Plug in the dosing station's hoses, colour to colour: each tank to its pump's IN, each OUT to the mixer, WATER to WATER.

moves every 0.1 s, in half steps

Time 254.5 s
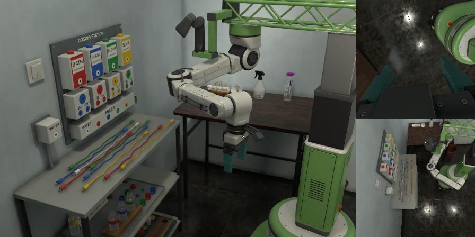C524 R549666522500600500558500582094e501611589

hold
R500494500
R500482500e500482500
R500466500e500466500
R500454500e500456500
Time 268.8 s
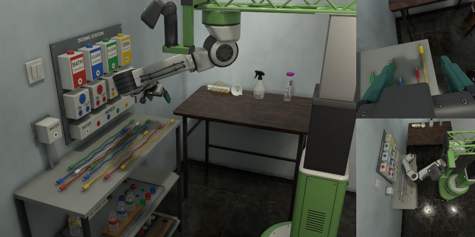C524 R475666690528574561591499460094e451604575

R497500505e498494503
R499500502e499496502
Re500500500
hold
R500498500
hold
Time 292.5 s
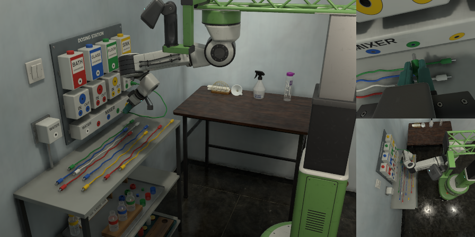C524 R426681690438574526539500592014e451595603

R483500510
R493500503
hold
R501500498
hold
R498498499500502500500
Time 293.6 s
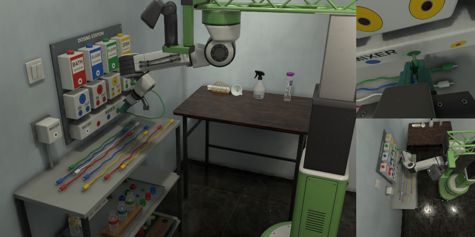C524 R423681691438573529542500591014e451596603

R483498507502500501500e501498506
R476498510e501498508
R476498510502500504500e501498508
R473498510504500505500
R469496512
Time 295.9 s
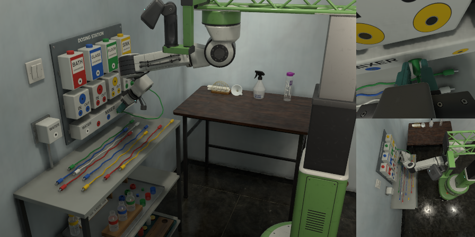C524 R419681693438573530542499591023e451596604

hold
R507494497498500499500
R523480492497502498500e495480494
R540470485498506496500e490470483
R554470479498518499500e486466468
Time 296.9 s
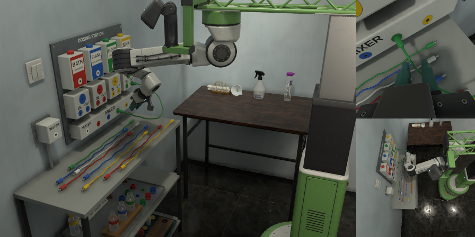C524 R438676686452574547570500571023e447587592

R549506486498540499500
R549506486498540499500
R549506483500538500500
R549508483501538498500e497478483
R547508482501540498500
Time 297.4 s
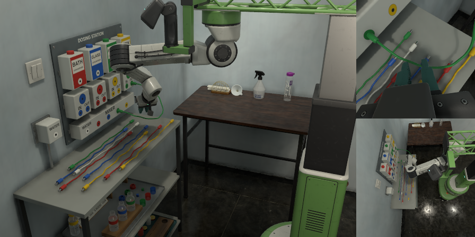C524 R453678682474574562592500538023e446582585

R544508483500540500500
R538508478500538500500
R529510474498538499500
R515512469498540499500
R502514467500540500500
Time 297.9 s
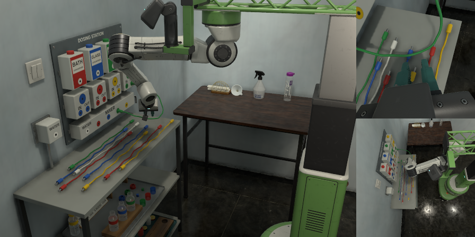C524 R460681675498574567600500503023e446574585

R489516467500540500500
R480518469500540500500
R473520476500540500500
R473532483498536499500
R481552496498528499500
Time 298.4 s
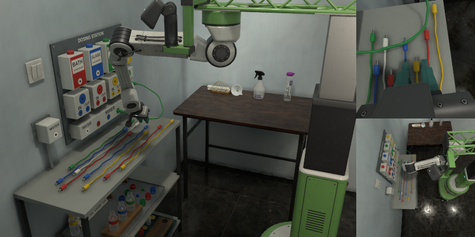C524 R454688669521575563595500468023e447569592

R491562506500518500500
R499552509500510500500
R501532508
R502514504
hold
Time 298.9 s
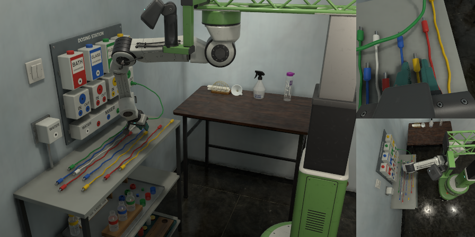C524 R454698670525574562593500462023e447579597

hold
hold
R503518507
R504534512500502500500
R506536512
R503524507
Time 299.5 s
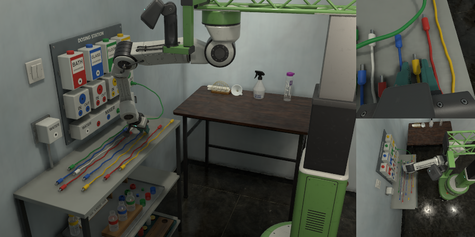C524 R454702672526574562592500461023e448585599

R502514504
R500508503
hold
hold
R500498500500500500477
hold
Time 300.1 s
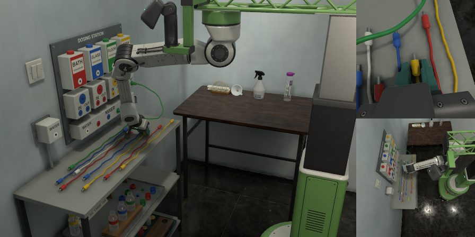C524 R454705673526574562592500461023e449587600

hold
hold
hold
hold
R500496500
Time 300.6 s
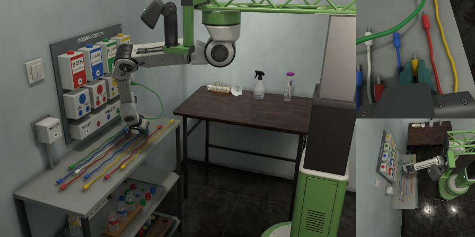C524 R454705673526574562592500461013e449587600

R500478500
R502454501500496500500
R501432508500486500500
R501422513500478500500
R501426516500470500500
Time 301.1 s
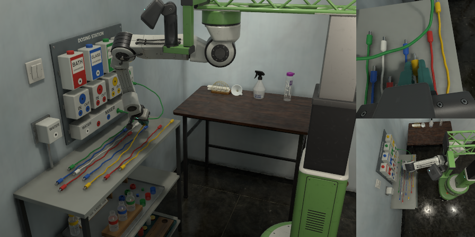C524 R455693674520575564595500470013e447575597

R502436518500466500500
R502440521500464500500
R500442520503462500500
R499444522503462500500
R495448524500462500500
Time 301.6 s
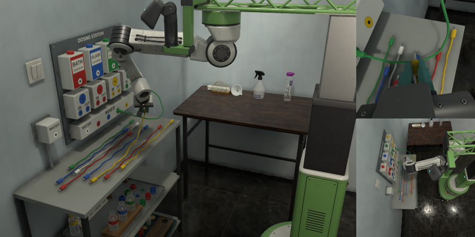C524 R455675680495574567600500507014e447567590

R492450529500464500500e502486501
R490454532500464500500e501492508
R484458536500462500500e501502516
R482464539500462500500e503504524
R478468541500464500500
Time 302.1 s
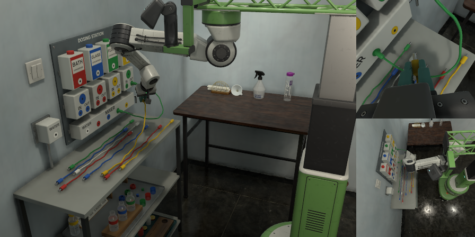C524 R451664689473575561591500540014e447565593

R476474544500464500500
R474482543500462500500
R477492543502462501500
R479502539502462501500e511528557
R483512534500462500500e515530562
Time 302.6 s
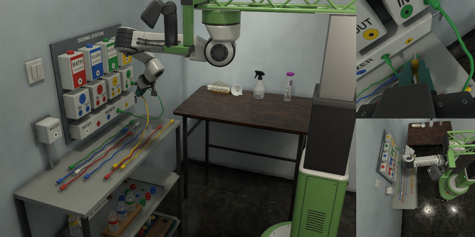C524 R444662700454574549572499569014e449570605

R485526531499464502500e518540562
R490540527499464502500
R491546526500462500500
R488554523500464500500e530554561
R475558524502472501500e530552551
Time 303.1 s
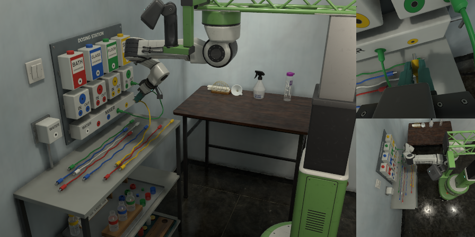C524 R441674707441575530546500589014e456583621

R464554526502482501500e529550543
R463540521500490500500
R474524513
R485508507
hold
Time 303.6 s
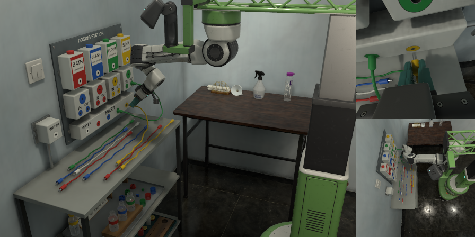C524 R434682711439574526540500592014e460592627

hold
hold
R494500501500498500500
R489500502500498497500
R488500504
R488500504
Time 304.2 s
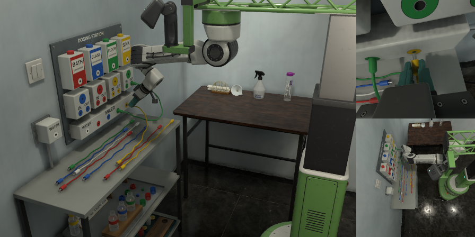C524 R432682712439575526539500592014e460592627

R487500505
R483498507
R477498508500498503500
R476498510502498504500
R473498510503500507500
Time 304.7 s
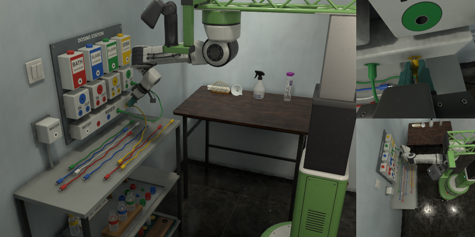C524 R429682713439575525538500592014e461593628

R467496511
R466496513
R467494511504500508500
R466496513
hold
hold
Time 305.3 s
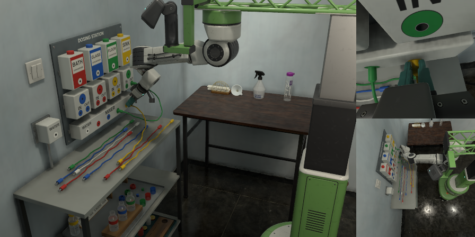C524 R428682714439576525538501592014e462594629

R467496511
R474496509505500506500e503494507
R482496504504500505500
R492496501
R498498499502500504500
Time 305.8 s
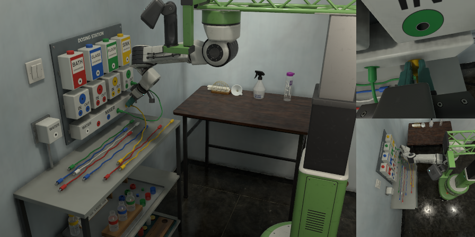C524 R428682714439575526539500592014e461593629

R500498497
hold
hold
R500498497500500500510
R500498497500500500509
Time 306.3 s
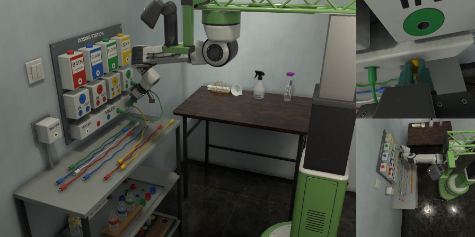C524 R428682714439575526539499592014e461593628

hold
hold
hold
hold
R503496500
R517484493499498502500
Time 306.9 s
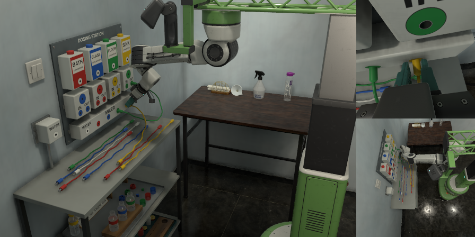C524 R428682713439575526539500592023e461593628

R534470483500496503500
R554470462502488501500e489472492
R568480443500478500500e492476494
R575494429498470499500e496496495
R573508422498462499500e501510498
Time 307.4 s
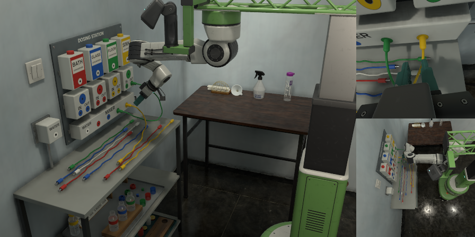C524 R443676702435574517525500597023e458588626

R565514416500460500500e503518500
R557514413499460502500e502524497
R542510410499460502500e496522485
R528510409498460499500e492520477
R508508405498460499500e487518466
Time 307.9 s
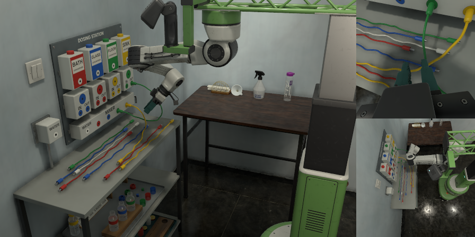C524 R455679679433574493490500599023e458592622

R492506401500460500500e482516453
R479504399500460500500e477512439
R471504396500460500500e476506434
R465502397500460500500e478506428
R463500397500460500500e480504424
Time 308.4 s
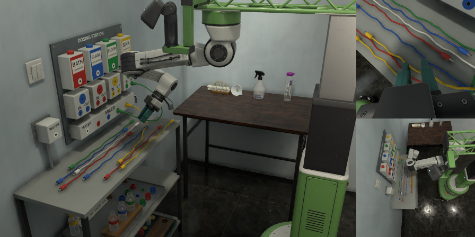C524 R450680652440574470455499589023e452595606

R464502396498460499500e482504421
R464500396498462499500e487502422
R465500397500462500500e490502417
R464500398499460502500e494500419
R466504400500460500500e499502423
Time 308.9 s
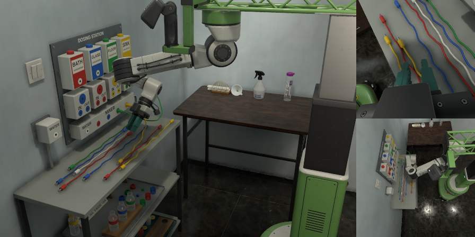C524 R441680627453574452429500570023e448595584

R467506405500462500500e502502425
R473518414500462500500e506512440
R478534431500464500500
R485554452500476500500
R491568471500490500500
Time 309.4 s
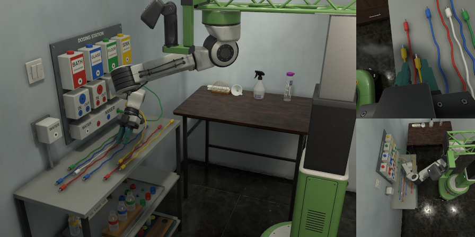C524 R433688604473574439409500541023e450600570

R496560485
R497540490
R498518496500500500500e501506506
hold
hold
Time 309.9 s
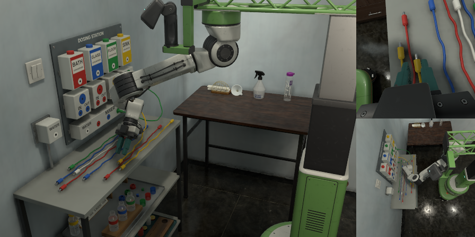C524 R432697602474574438408500539023e452606571

hold
R493516490
R487530481
R492528484
R495518497
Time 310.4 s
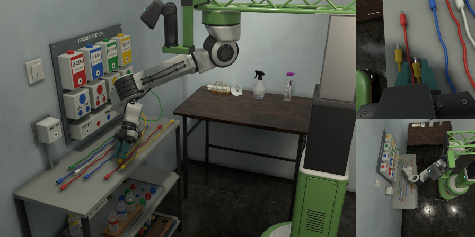C524 R431702599474574438408500540023e453608570

R489510505
R481502509
R485498507
R495500504
R499508504
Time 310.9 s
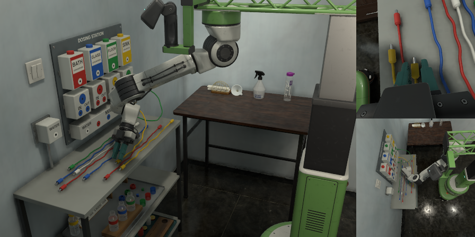C524 R428703600474574438408500540023e453609571

R503514507
R504510505
R500504503
R502504501502500501477
R502504501
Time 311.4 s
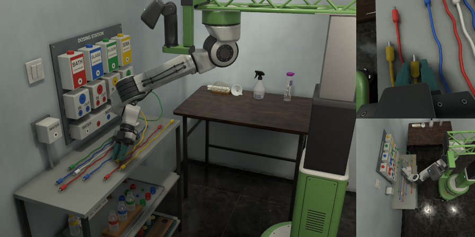C524 R428705601473574438408500540023e453611573

hold
hold
hold
hold
R500488500e496486499
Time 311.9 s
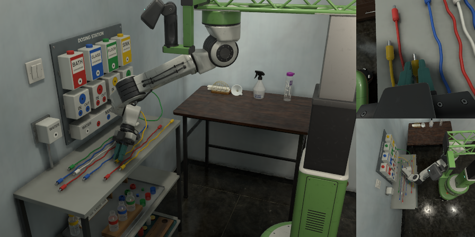C524 R428705601473574439408500540014e453611573

R500466500e490472493
R502436504500506500500e486456482
R507412507500514500500e483440476
R511396513498522499500e482426477
R516392519498530499500e484422481
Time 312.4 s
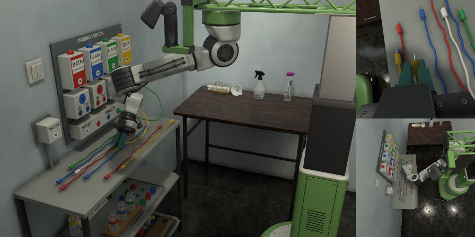C524 R429690603469575441411499546014e450598568

R515392523500536500500e486414485
R514390525499538502500e489412487
R514394529497538500500e492414494
R509402539498538499500e496422502
R503410551500538500500e499426509
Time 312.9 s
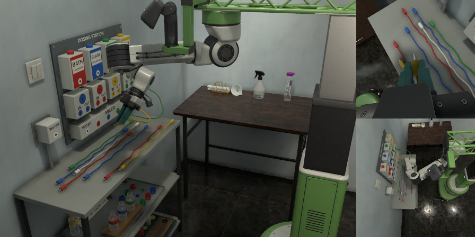C524 R433659611449574456435500576014e447575566

R499420560500538500500e500436520
R497434574500538500500e501448530
R496446585500538500500e501458537
R494458599500538500500e500466549
R492468607500538500500e499478556
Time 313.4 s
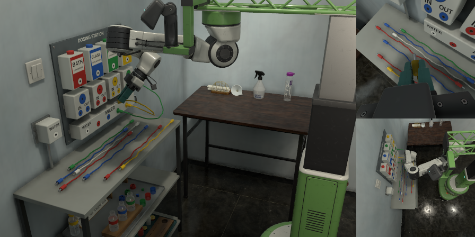C524 R432643631437574477465500594014e447562575

R490476613500538500500e500488559
R491480616500538500500e501492557
R494484616500540500500e502498556
R496490615502540501500e503502554
R502502612502538501500e504506552
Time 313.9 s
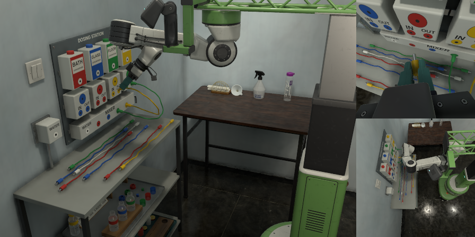C524 R430638659433574497496501600014e448560590

R508514609500538500500e504518552
R515532604500540500500e504530550
R518548599503538500500e506536551
R510560586501532498500e506542546
R490558569500524500500e507544539
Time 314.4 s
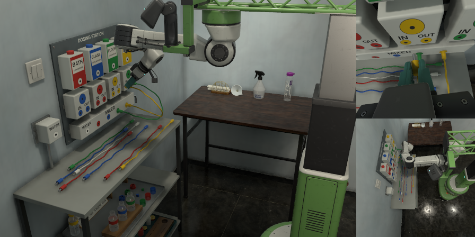C524 R433647689437574522533500594014e449568605

R475548549500516500500
R473534527
R479518512
hold
hold
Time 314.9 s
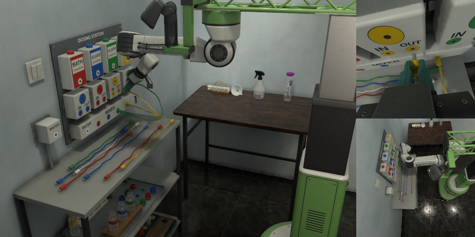C524 R428655697438574526539501592014e450574609

hold
hold
hold
R500500497
hold
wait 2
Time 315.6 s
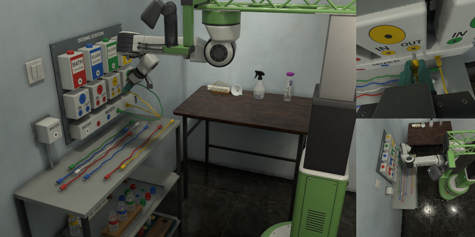C524 R428655696438574526539500592014e450574608

R495500504501500498500
R487500508
R485500507
R487500505
R485500507
